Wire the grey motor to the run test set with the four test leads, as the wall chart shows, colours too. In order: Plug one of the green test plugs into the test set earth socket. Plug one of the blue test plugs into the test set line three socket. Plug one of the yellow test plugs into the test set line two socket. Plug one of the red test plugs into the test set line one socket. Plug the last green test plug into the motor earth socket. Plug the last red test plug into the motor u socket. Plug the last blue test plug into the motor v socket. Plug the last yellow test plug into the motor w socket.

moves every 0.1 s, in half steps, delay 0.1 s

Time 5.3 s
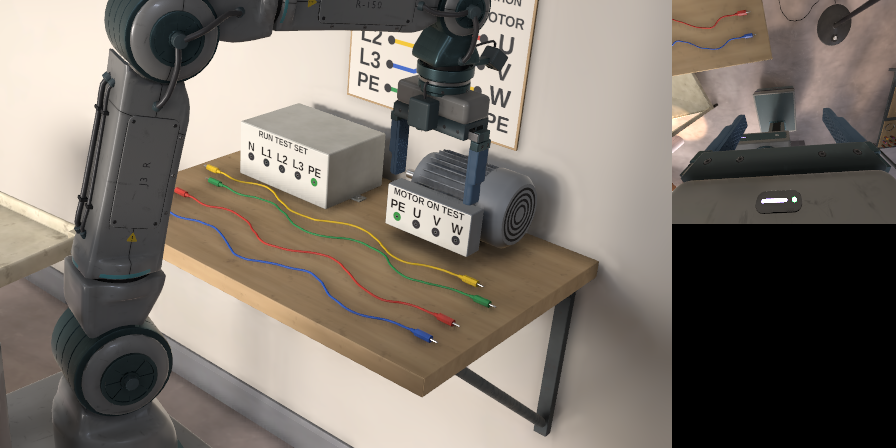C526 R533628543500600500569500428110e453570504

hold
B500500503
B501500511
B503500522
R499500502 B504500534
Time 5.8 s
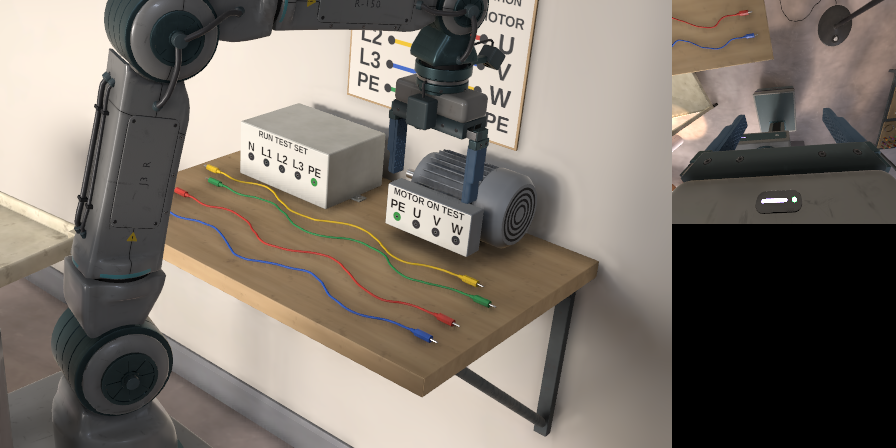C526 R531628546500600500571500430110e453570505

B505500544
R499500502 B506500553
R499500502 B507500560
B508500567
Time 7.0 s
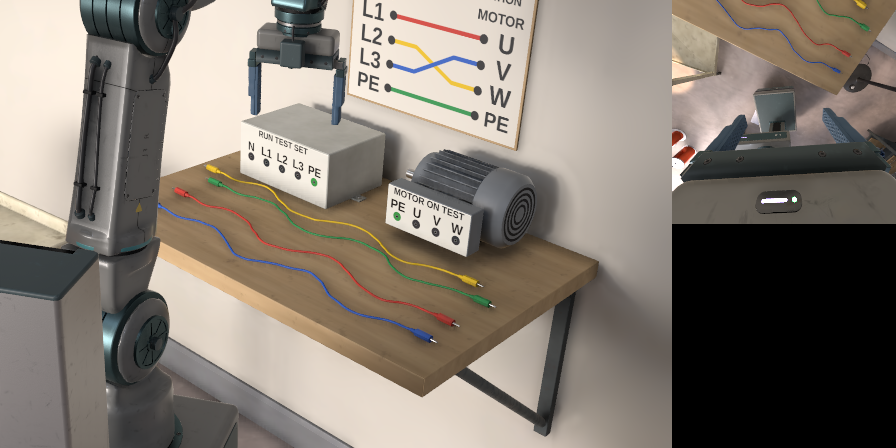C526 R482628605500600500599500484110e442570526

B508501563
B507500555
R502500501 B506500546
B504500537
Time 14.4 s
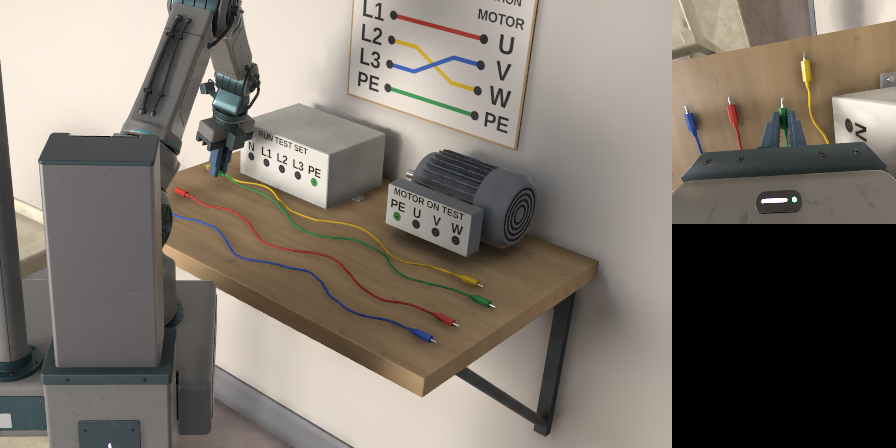C526 R448707732483597520576500564011e447598650

R527468476500534500500
R527470474500536500500
R531476471500536500500
R533480468500536500500
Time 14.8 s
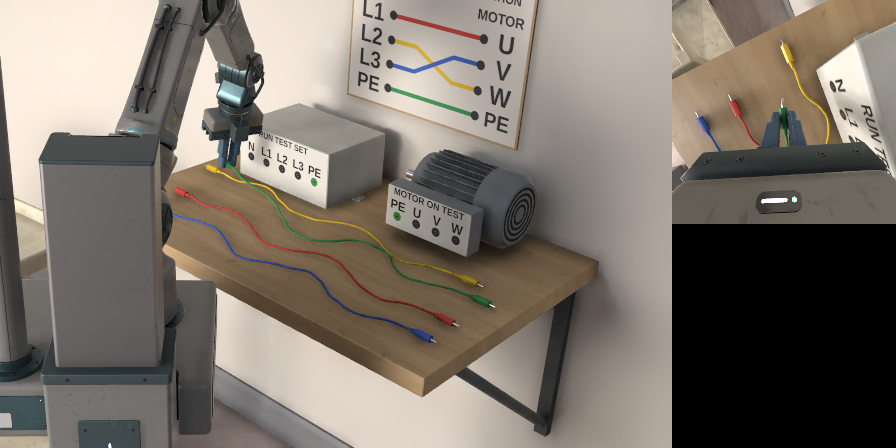C526 R455701725490596524592500539011e444591643

R535482469500536500500
R535484469500536500500
R536488467500536500500
R537492468500534500500
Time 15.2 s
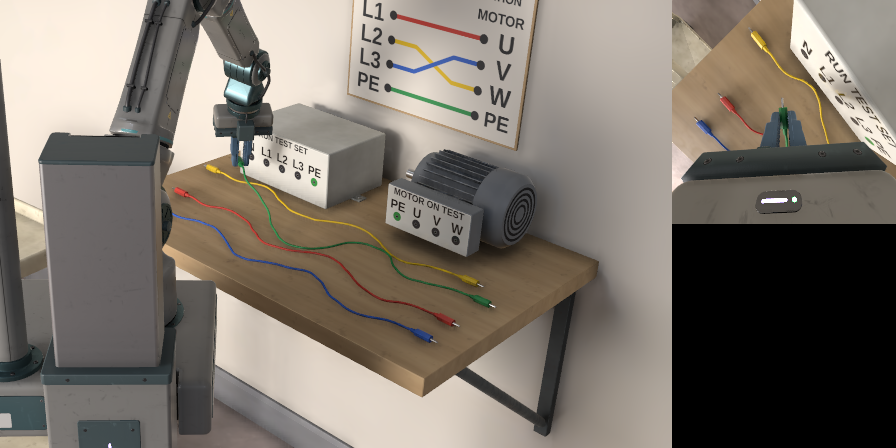C526 R461698719496596526599500516011e442587637

R539492469500534500500
R539496469498536499500
R541498470499536497500
R542500472501536498500
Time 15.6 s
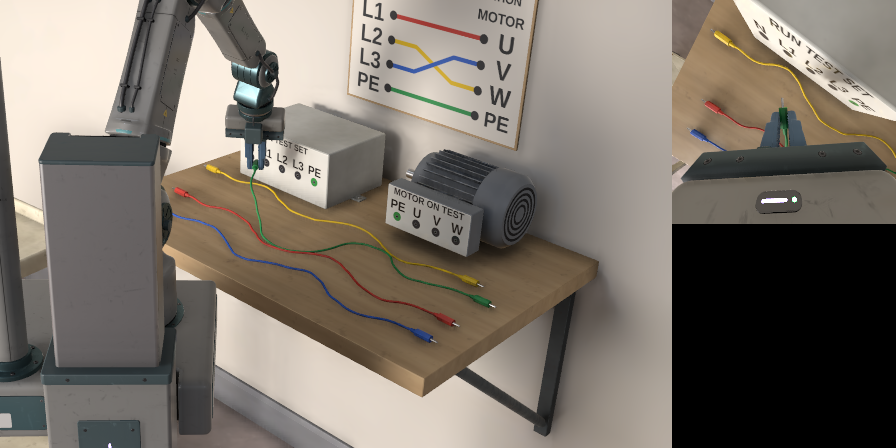C526 R470697712504596526599499489011e439584634

R544504473500536500500
R543506475500536500500
R543510478500536500500
R546514481500536500500
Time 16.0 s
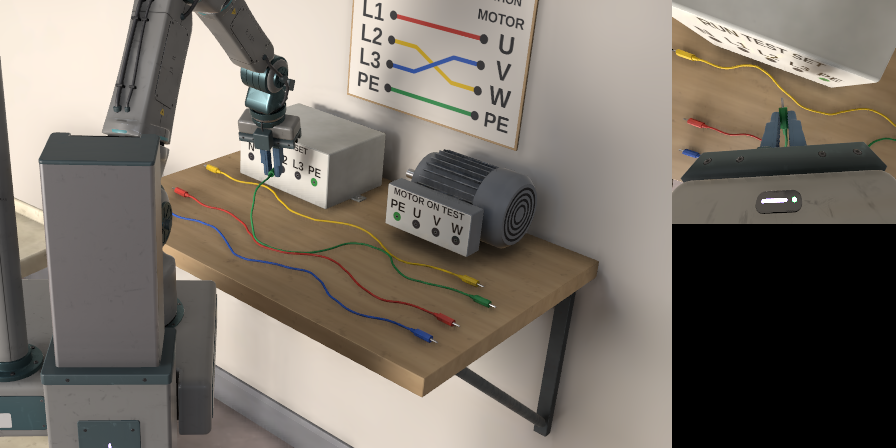C526 R479698707510596525593500463011e439584634

R546520490500536500500
R541526499501534498500
R533526506501532498500
R525522509500528500500
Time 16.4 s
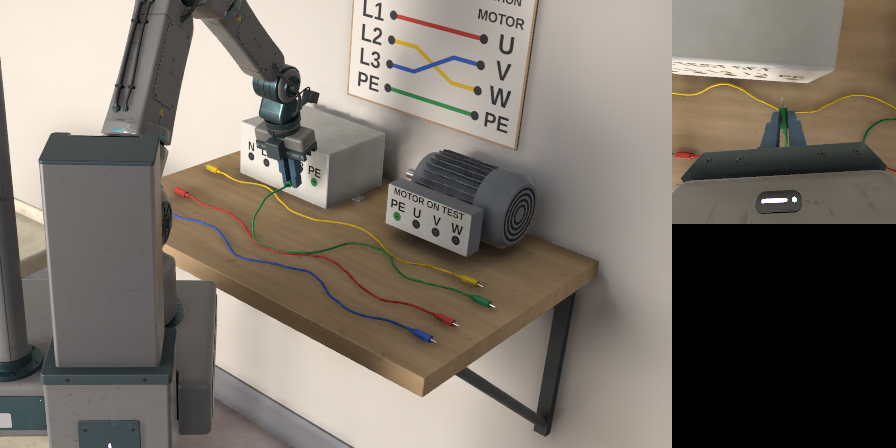C526 R488703706517596522580499440011e438588640

R514514508500518500500
R507504504500508500500
hold
hold
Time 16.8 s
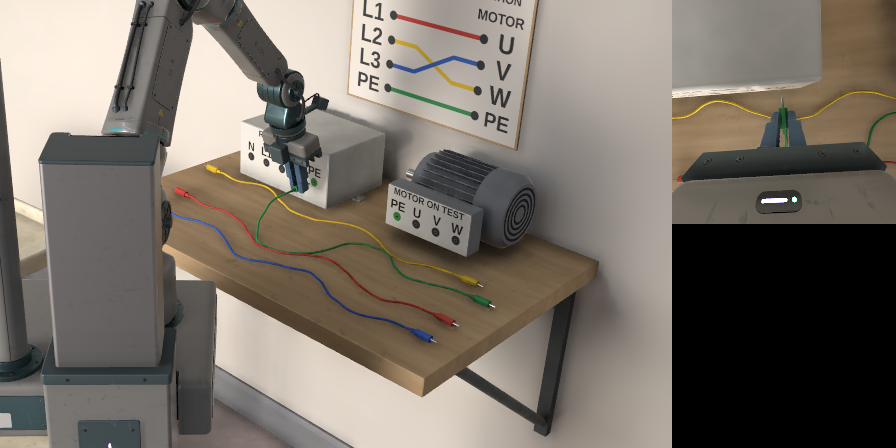C526 R490705707518596520574500433011e438590643

hold
R499502502501500498500
R503502504503502499500
R504502505504502497500
R505502507504500497500
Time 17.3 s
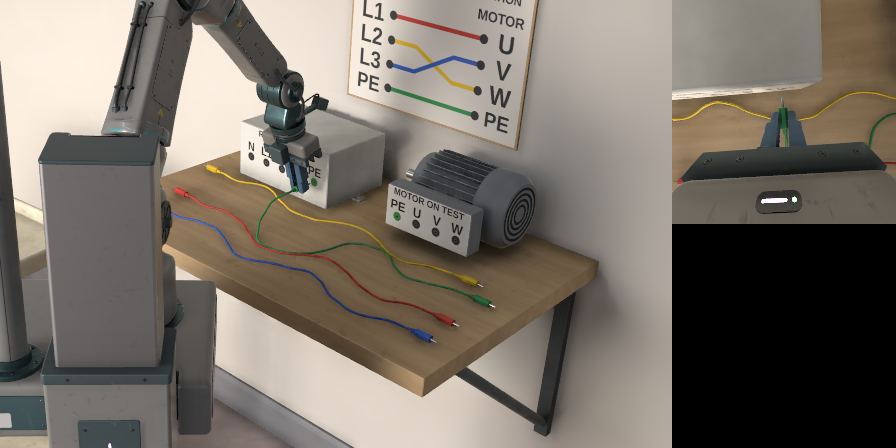C526 R491705708520596521574500433011e437590643

R505502507
R507500508
R507500508
R507500508
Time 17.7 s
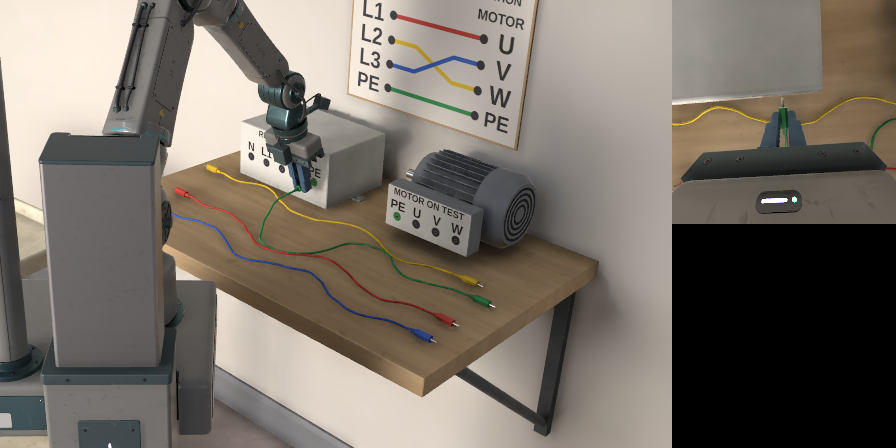C526 R492705709520595522574500433011e438591644

R507500508
R509500509
R508500511503500499500
R510500512
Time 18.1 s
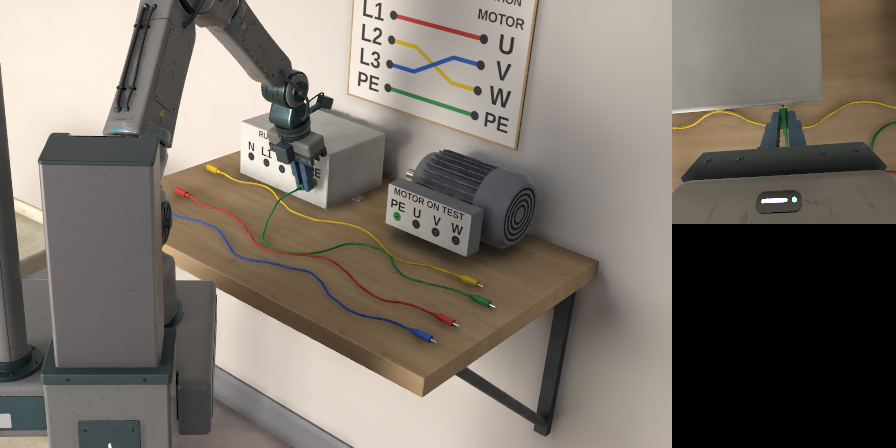C526 R493705711520595522574500433011e439592645

R510500512
R511500513
R512500516
R515500519
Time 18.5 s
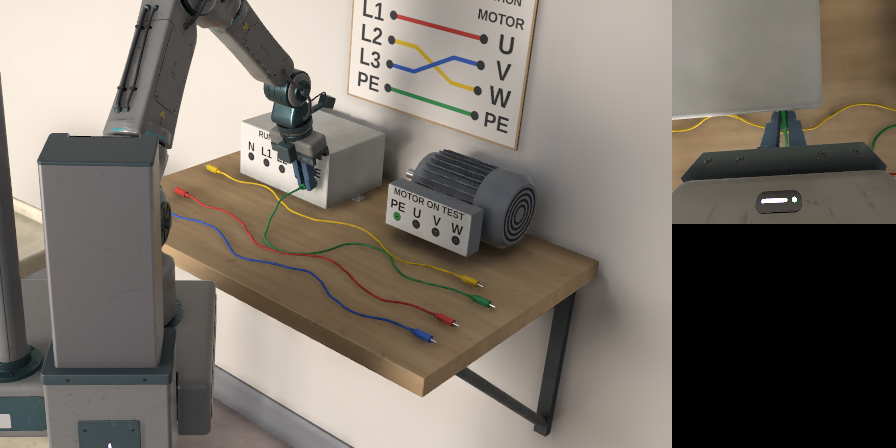C526 R494705712520596522574500433011e440593646

hold
R509500509
R506500506
R503500504
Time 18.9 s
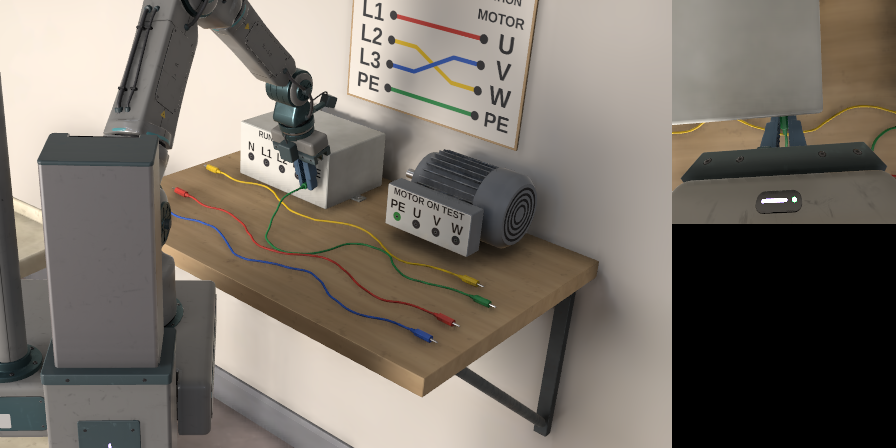C526 R494705712520596522574500433011e440593646

R500500500
R496500498
R496500495
hold
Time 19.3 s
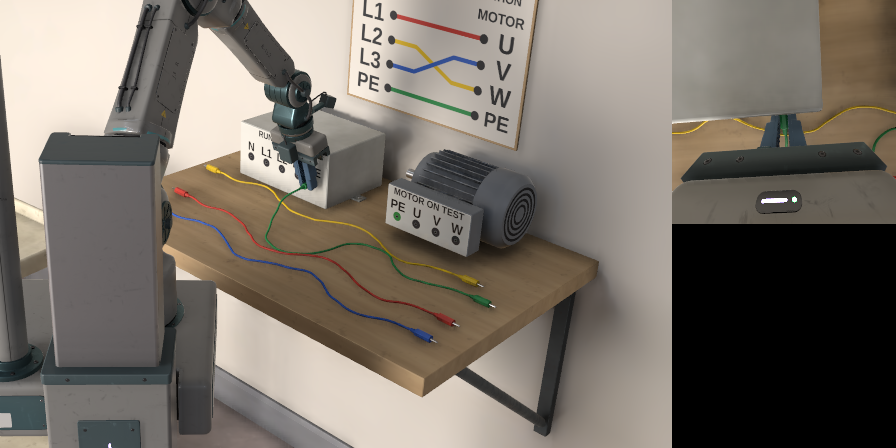C526 R494705712521595523574500433011e440592645

hold
R500498500500500500500
hold
hold
hold
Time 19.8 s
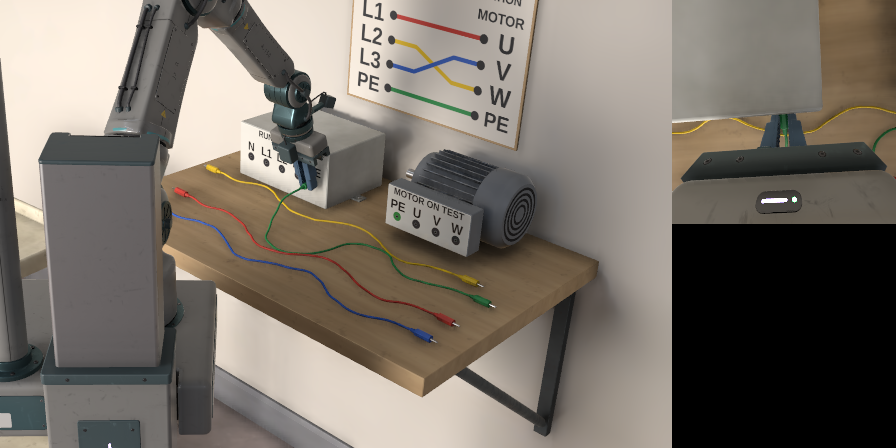C526 R494705712521595523574500433011e440592645

R498500499500500500513
hold
hold
hold
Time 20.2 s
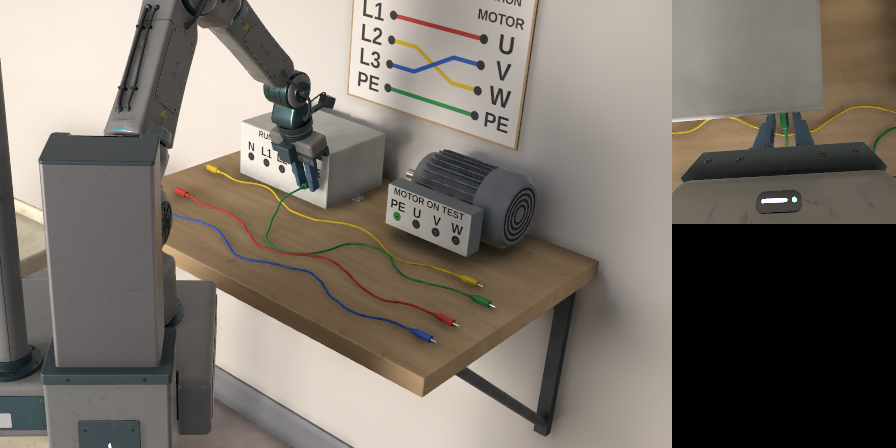C526 R494705712521595523574500433024e440592645

R497494496500498500500
R487480491497492501500
R474468486497486501500
R458466485500476500500
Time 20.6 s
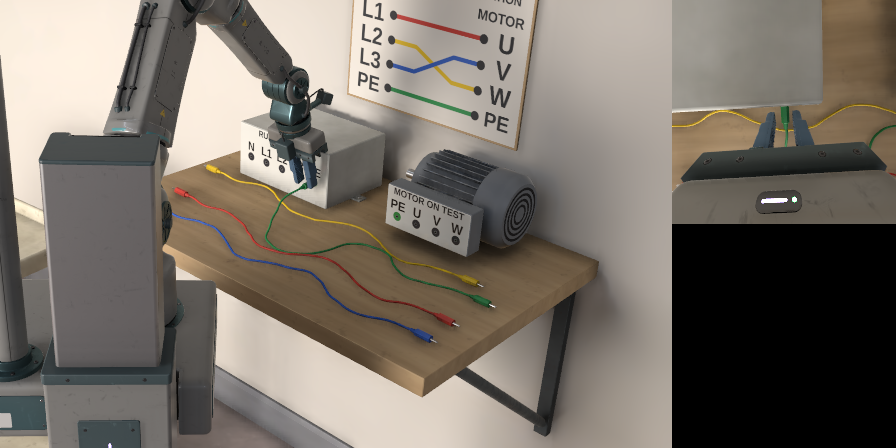C526 R491701710519595523578500437024e438589642

R448468486500468500500
R441474487497464501500
R435482490497462501500
R431488493498462499500
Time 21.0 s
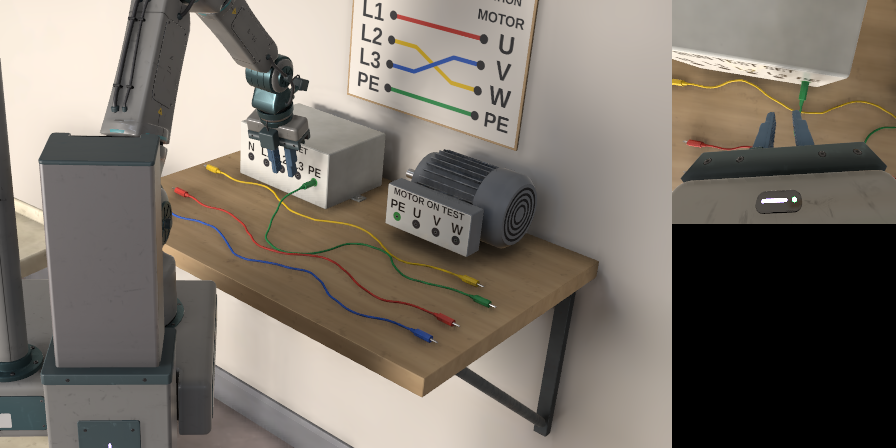C526 R478696708512596527591500459024e437583633

R431492493500462500500
R430496495499462502500
R432498496497462501500
R432502496497460501500
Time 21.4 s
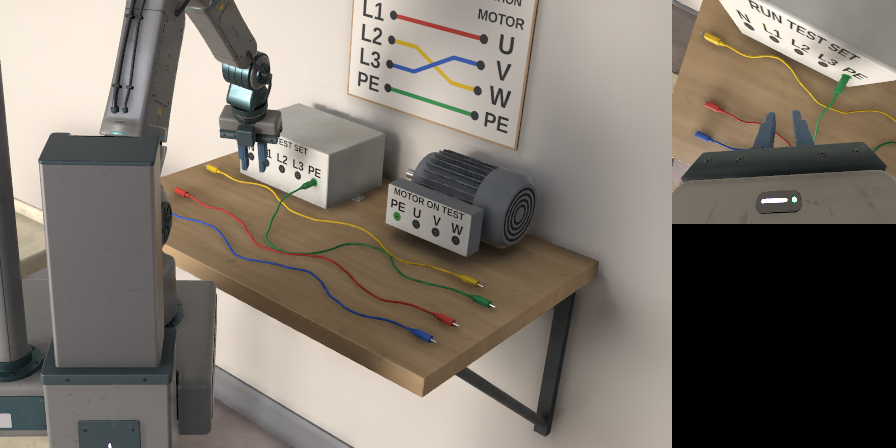C526 R464695707504596528599499487024e436580628

R431504497497460501500
R433508498499462502500
R431510497500462500500
R433512498498462499500
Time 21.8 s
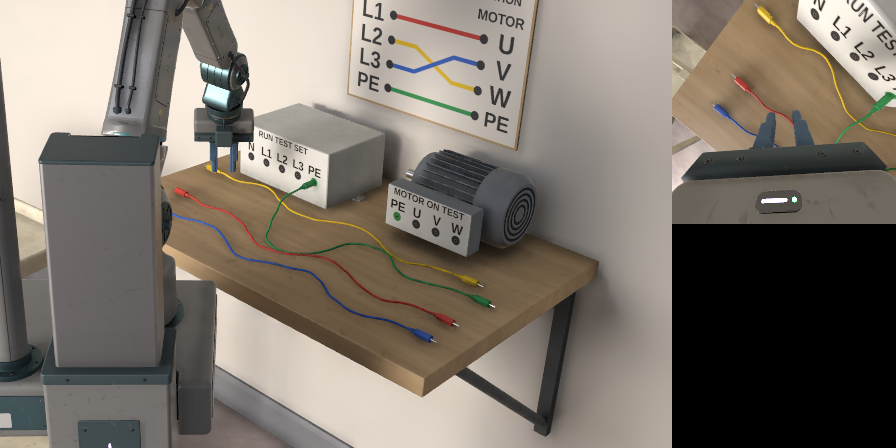C526 R447696706495596527598499520024e436580627

R433514498497462501500
R433518498499462502500
R436520498499462502500
R436522498498460499500
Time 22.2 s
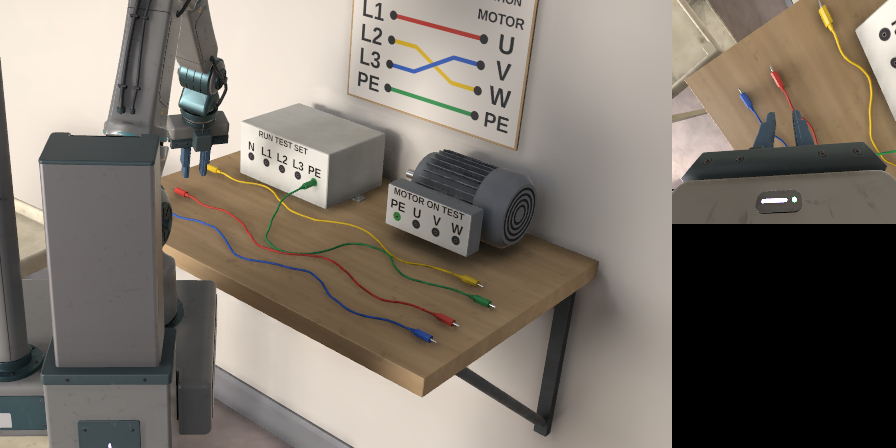C526 R434700706488596524590500544024e436581630

R437528498498460499500
R440532498499462502500
R449532498499464502500
R463528496500470500500
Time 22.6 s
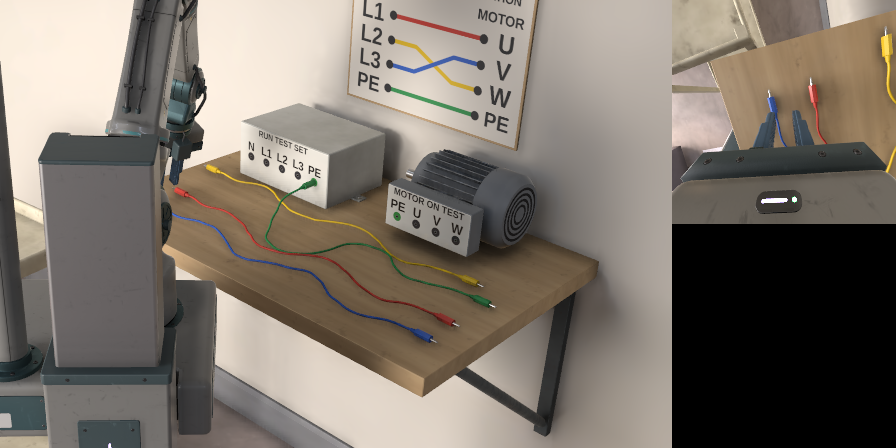C526 R421706706482597519573501568024e436584635

R479520498500480500500
R492510498500490500500
hold
hold
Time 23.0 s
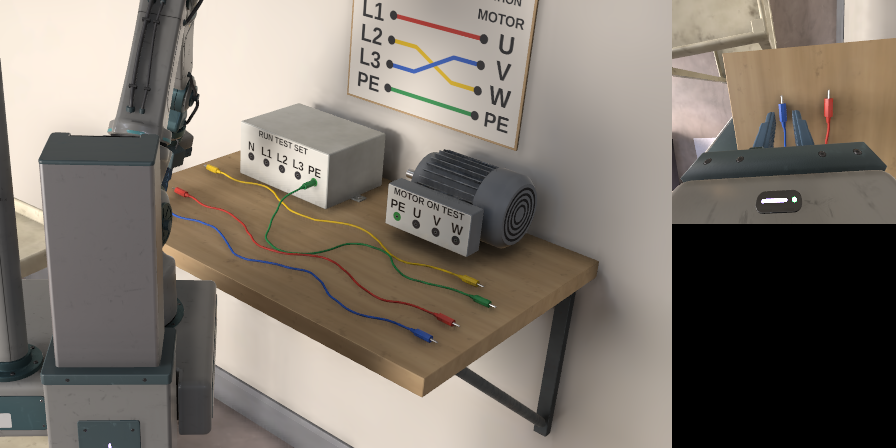C526 R418709706480597517566501575024e437586638

R498510499
R496520498
R496526498
R498524499502502501500
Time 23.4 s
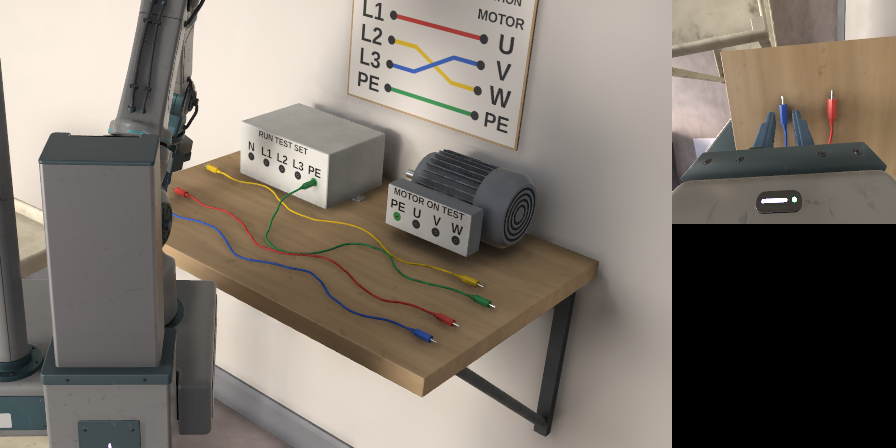C526 R418713705480597517566501575024e437588640

R500520500
R500514500
R500508500
hold
